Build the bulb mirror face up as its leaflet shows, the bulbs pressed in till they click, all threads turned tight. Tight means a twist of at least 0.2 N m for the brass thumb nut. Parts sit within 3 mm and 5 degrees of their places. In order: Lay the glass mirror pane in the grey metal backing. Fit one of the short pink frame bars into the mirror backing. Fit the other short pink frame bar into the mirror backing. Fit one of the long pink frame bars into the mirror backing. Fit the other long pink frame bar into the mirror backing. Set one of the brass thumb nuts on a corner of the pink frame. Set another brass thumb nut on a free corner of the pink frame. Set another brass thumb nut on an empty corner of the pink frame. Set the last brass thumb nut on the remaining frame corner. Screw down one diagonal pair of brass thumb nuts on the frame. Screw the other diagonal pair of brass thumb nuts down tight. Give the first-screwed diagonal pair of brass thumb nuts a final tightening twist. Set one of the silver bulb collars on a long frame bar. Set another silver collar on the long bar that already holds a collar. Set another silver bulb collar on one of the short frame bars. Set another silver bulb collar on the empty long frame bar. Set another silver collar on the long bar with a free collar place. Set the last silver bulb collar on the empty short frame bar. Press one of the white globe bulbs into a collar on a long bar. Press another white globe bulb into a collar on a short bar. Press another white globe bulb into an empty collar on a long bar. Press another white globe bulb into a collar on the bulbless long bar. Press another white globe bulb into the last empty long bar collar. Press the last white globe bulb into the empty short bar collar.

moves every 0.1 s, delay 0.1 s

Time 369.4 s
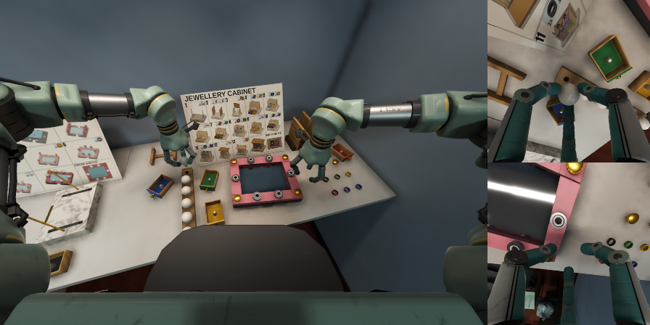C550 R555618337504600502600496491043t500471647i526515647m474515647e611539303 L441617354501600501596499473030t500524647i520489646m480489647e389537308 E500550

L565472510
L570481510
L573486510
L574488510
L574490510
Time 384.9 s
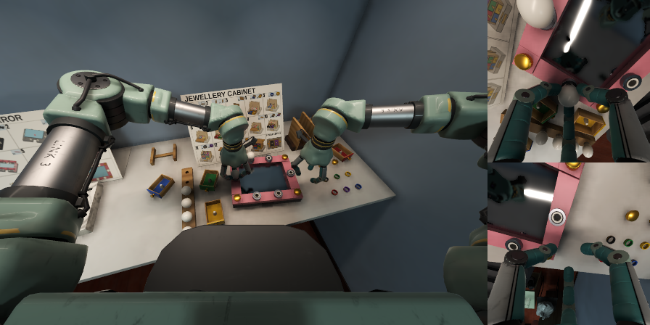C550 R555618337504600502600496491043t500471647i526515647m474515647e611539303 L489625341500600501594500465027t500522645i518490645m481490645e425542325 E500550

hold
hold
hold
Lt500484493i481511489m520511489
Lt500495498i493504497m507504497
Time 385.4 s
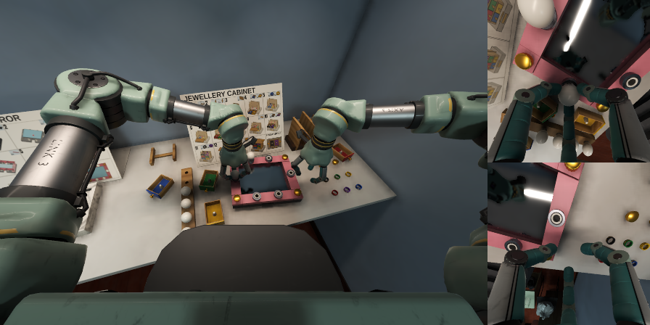C550 R555618336504600502600496491043t500471647i526515647m474515647e611538301 L489625340500600500594500465028t500523646i519490646m481490646e425541324 E500550

Lt500501500i500499500m499500500
Lt500502500i501499500m498499500
Lt500502500i502499500m497498500
Lt500503500i503498500m497498500
Lt500505500i506496500m495497500
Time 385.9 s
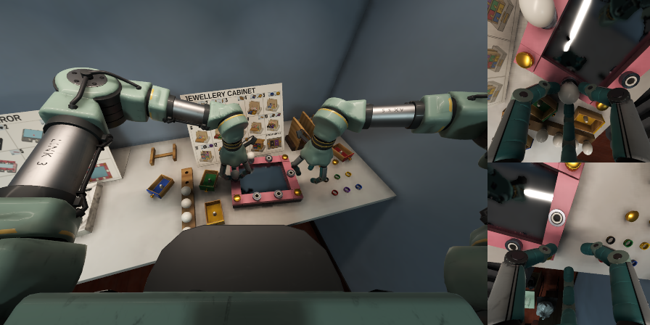C550 R555618336504600502600496491043t500471647i526515647m474515647e611538302 L489624340500600500594500465035t500526646i522488646m478488646e425540324 E500550

Lt500504500i505497500
Li503498500m497498500
hold
hold
Lm499499500
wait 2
R499478499 L499487499t500501500
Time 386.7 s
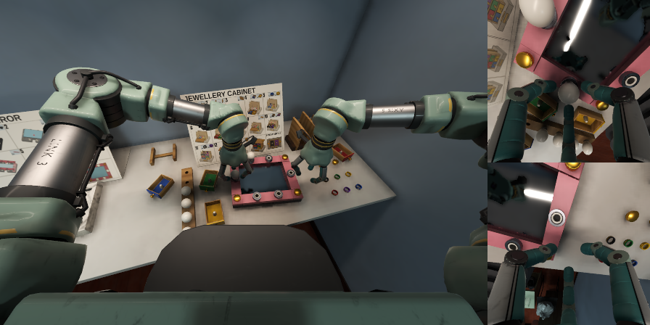C550 R555618336504600502600496491043t500471647i526515647m474515647e611539302 L489624340500600500594500465045t500530646i526485646m473485646e425540324 E500550

R499457499 L499474499
R499439499 L499456499
R499436498 L499445498
R499453498 L500438498
R499473498 L500439499
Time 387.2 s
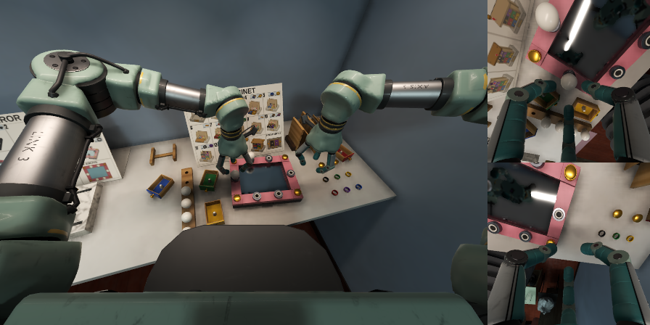C550 R555601336504600502600496491043t500471647i526515647m474515647e612530299 L489611340500600501594500465046t500531646i526485646m473485646e424533322 E500550

L500455499
L499474500
L499490499
hold
hold
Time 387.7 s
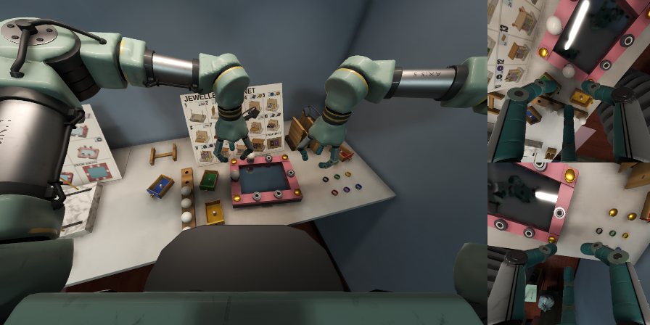C550 R555597336504600502600496491043t500471647i526515647m474515647e612527298 L489597341500600500594500465046t500531646i526485646m473485646e423523320 E500550

hold
B497503505
B489511518
B477523535
B467532551
B460538560
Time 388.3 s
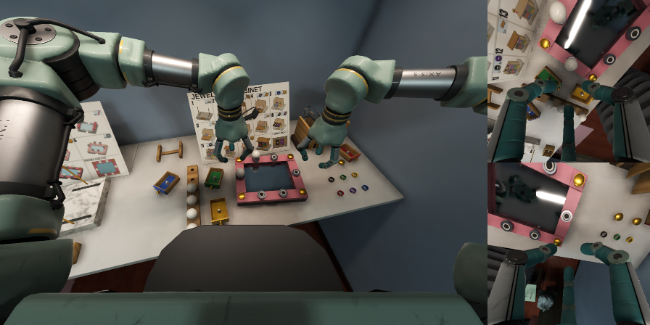C551 R553598335503600501600497491043t500471647i526515647m474515647e605526297 L487597339499600500594501465046t500531646i526485646m473485646e415522314 E500550

B459539562
B464536556
B473526543
B485514524
hold
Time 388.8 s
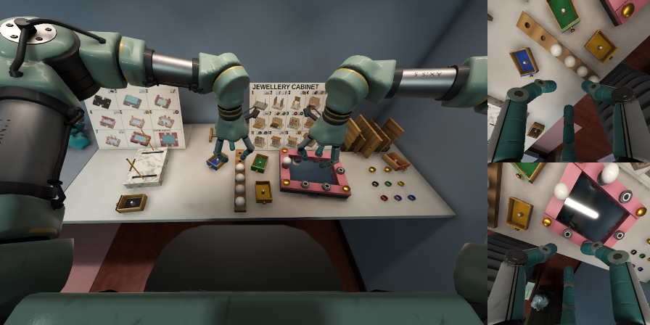C550 R556596336505600502599495491043t500471647i526515647m474515647e615527300 L490597341501600501594499465046t500531646i526485646m473485646e426523321 E500550

hold
hold
hold
hold
hold
